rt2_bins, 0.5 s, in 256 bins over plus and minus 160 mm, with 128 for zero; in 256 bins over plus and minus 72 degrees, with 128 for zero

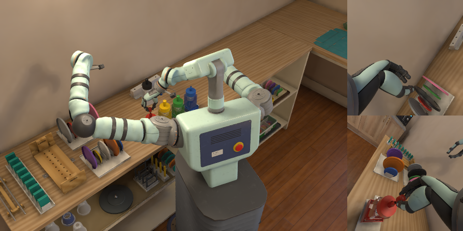R 380 191 176, 2 4 -100, 14 99 4, 10, tips 13 26 104, 19 50 105, 5 49 104. L 482 464 340, 0 0 -100, -99 -14 0, 16, tips 13 -25 104, 20 -54 105, 5 -54 105. Base. Camera -902 561 1361, 68 -26 -68, -36 -93 0

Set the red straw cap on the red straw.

0 125 122 121 146 118 127 255 128 128 128 128 128 128 128 128 128 128 128 128 128 128 128 203 128 128 128 128 128 128 128 128 128 128 128 128
